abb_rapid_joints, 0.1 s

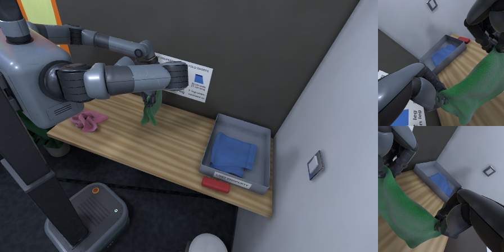R joints 81 57 -98 134 61 -103 158, 448 -142 283, 0 -1 -100, 48 -88 1, 2, tips 15 31 124, 24 49 124, 6 52 126, -13 47 121. L joints 69 32 -68 86 81 -52 -13, 600 -80 287, 2 2 -100, -25 97 1, 3, tips 16 -33 124, 24 -52 125, 6 -53 126, -13 -49 121. Torso joints 829. Base. Camera -159 -754 954, 63 36 -69, 60 -79 14
T_ROB_R: MoveAbsJ [81.5,56.8,-97.9,134.2,60.6,-102.9,158.2], vmax, fine, tool0;
T_ROB_R: g_MoveTo 2.4;
T_ROB_R: Set_thumb [14.7,31.5,123.7];
T_ROB_R: Set_index [23.6,49.1,124.5];
T_ROB_R: Set_middle [5.6,51.6,125.8];
T_ROB_R: Set_ring [-12.6,47.3,121.0];
T_ROB_L: MoveAbsJ [68.5,31.8,-67.8,85.5,81.2,-52.3,-13.2], vmax, fine, tool0;
T_ROB_L: g_MoveTo 3.4;
T_ROB_L: Set_thumb [16.4,-32.5,124.1];
T_ROB_L: Set_index [23.9,-52.1,125.4];
T_ROB_L: Set_middle [5.6,-52.8,125.5];
T_ROB_L: Set_ring [-12.7,-49.0,121.5];
Set_torso [829.2];
Set_base [0.0,0.0,0.0];

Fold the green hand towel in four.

T_ROB_R: MoveAbsJ [81.5,57.0,-98.0,134.4,60.5,-102.8,158.3], vmax, fine, tool0;
T_ROB_R: g_MoveTo 0.0;
T_ROB_R: Set_thumb [22.1,74.0,102.7];
T_ROB_R: Set_index [21.7,25.3,111.7];
T_ROB_R: Set_middle [5.6,36.8,118.1];
T_ROB_R: Set_ring [-13.1,47.9,120.9];
T_ROB_L: MoveAbsJ [68.6,31.7,-67.9,85.6,81.1,-52.4,-13.1], vmax, fine, tool0;
T_ROB_L: g_MoveTo 0.0;
T_ROB_L: Set_thumb [22.3,-74.9,102.8];
T_ROB_L: Set_index [22.0,-26.7,112.4];
T_ROB_L: Set_middle [5.6,-38.4,118.2];
T_ROB_L: Set_ring [-12.1,-47.6,120.4];
Set_base [0.0,0.0,-4.2];
